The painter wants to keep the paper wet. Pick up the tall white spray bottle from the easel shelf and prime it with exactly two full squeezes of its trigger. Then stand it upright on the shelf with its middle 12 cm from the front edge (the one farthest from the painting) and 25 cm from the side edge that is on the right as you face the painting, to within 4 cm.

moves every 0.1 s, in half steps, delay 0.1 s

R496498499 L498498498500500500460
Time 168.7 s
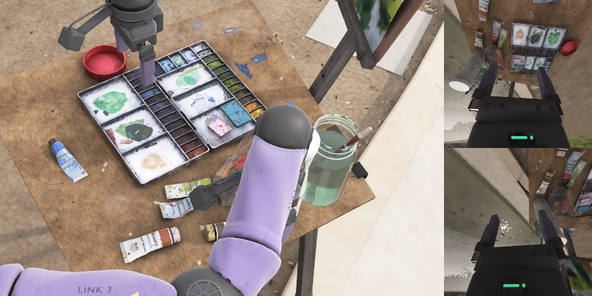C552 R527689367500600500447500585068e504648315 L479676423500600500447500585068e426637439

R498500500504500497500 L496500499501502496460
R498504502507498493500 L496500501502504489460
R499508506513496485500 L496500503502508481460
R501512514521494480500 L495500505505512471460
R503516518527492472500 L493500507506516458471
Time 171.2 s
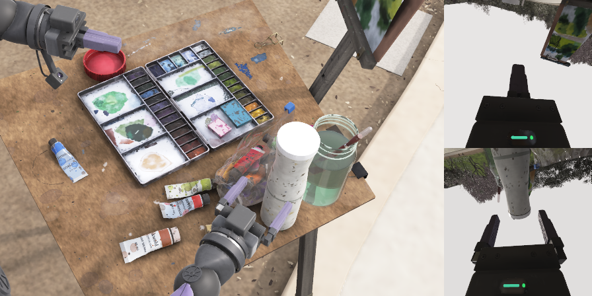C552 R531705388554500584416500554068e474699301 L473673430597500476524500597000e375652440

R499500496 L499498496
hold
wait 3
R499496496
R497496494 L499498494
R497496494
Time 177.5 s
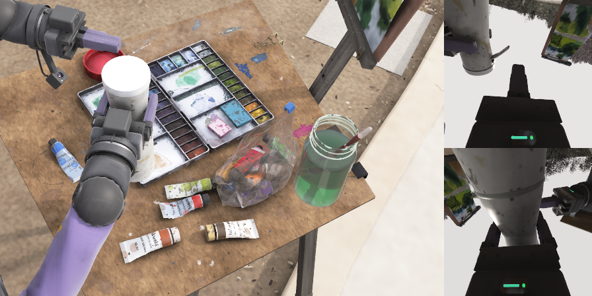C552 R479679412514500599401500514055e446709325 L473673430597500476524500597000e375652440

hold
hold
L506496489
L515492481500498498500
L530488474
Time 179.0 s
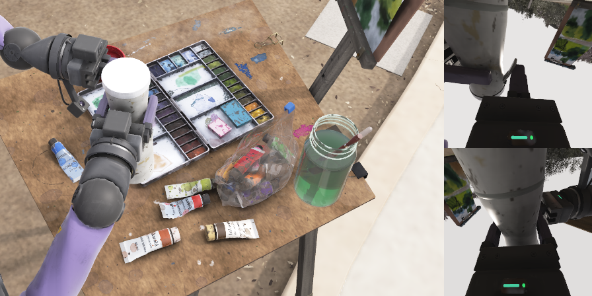C552 R479680412514500599401500514055e446709324 L483676418598500479521500598000e385659443

hold
hold
L500494502
L501490514
R500496502 L502484520500502500500
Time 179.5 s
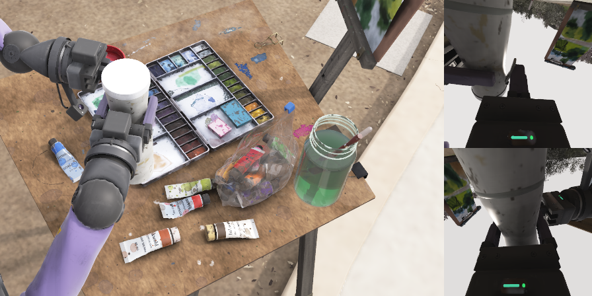C552 R479680412514500599401500514055e446709324 L483676419598500479521500598000e385659443

L502478520
L500478512
L501484504
L499500494
L499516482
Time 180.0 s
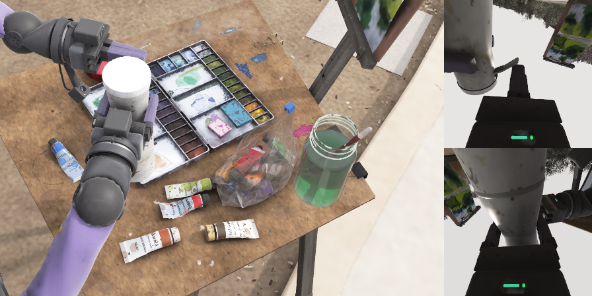C552 R479679412514500599401500514055e446709325 L483672424598500478522500598000e384657443

L497518474
L496516470
L496510470
L497506472
L498502480
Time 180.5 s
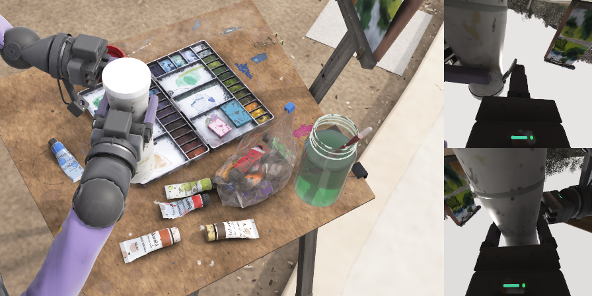C552 R479679412514500599401500514055e446709324 L483676418598500479521500598000e385659443

hold
hold
L500494502
L503490514
L502482520
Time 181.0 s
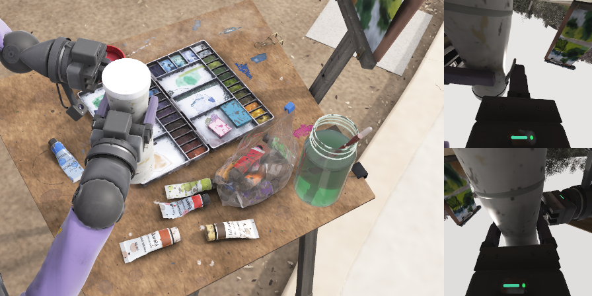C552 R479679412514500599401500514055e446709324 L483676419598500479521500598000e385659443

R498498500500498500500 L502476520
R496510501500496500500e500500500 L497468525
R490524502500494500500e495500495 L488464533
R475542507500490500500e489502488 L475466539
R458556514500486500500e495502483 L466468543
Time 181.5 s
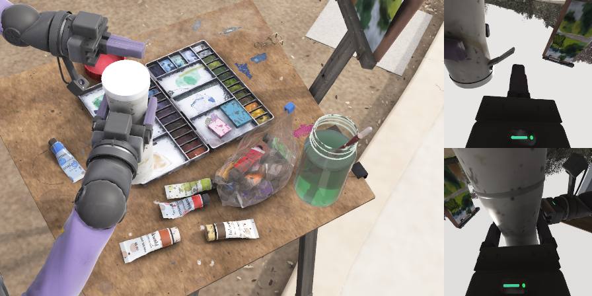C552 R477683413511500599401500511055e445709323 L481669428598500478522500598000e380654442

R452560517498486500500e507502482 L463474540
R452562517498486500500e515500485 L467480531
R461558512498486500500 L478488521
R473552507498488498500 L486492511
R484544503 L493496503
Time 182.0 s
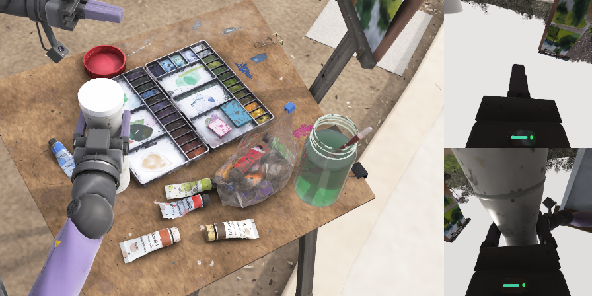C552 R466700418498500600400499498055e449709318 L473663438598500478522500598000e373650439

R492536500
R497524496
R499516496500500500513
R499508496
R499504496
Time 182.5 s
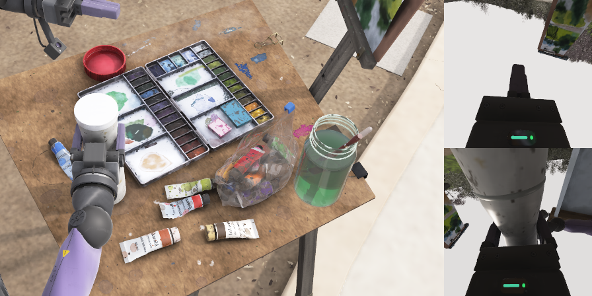C552 R465708419497500600400500497066e453709316 L473663438598500478522500598000e372650439

hold
R500500498
hold
hold
hold
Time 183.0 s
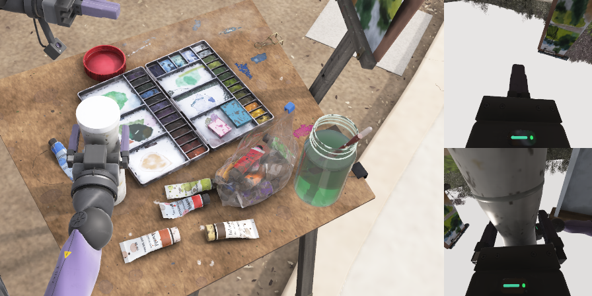C552 R465708419497500600400500497068e453709316 L473663438598500478522500598000e372650439

hold
R499498486
R499496472
R501492451
R502488436
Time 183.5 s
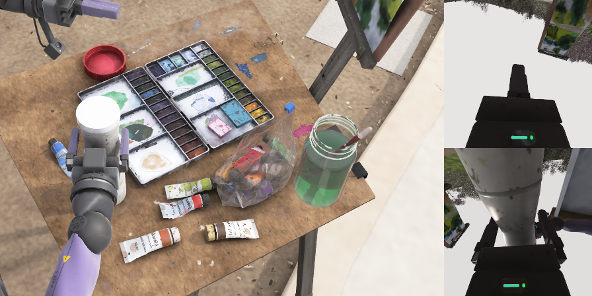C552 R465708415497501600400500497068e452708311 L473663438598500478522500598000e372650439

R501480433500500500500e503490440
R500472437
R501474453
R501480471
R499490486
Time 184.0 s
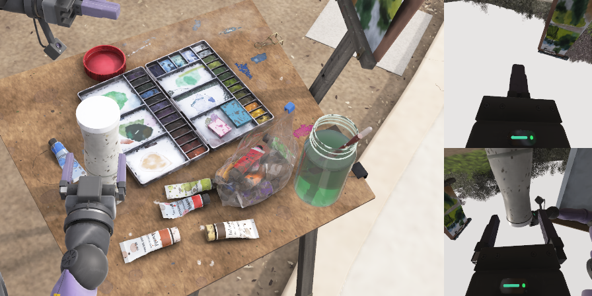C552 R465703399497501600400500497068e451706298 L473663438598500478522500598000e372650439

hold
hold
hold
hold
hold
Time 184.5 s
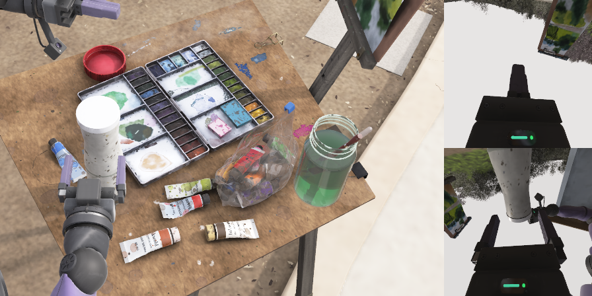C552 R465702399497501600400500497068e451705297 L473663438598500478522500598000e372650439

hold
hold
hold
hold
hold
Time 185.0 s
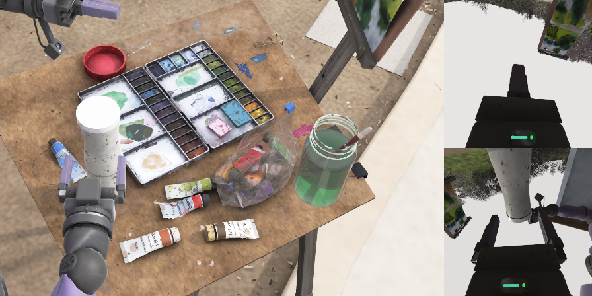C552 R465702399497501600400500497068e452705297 L473663438598500478522500598000e372650439

done
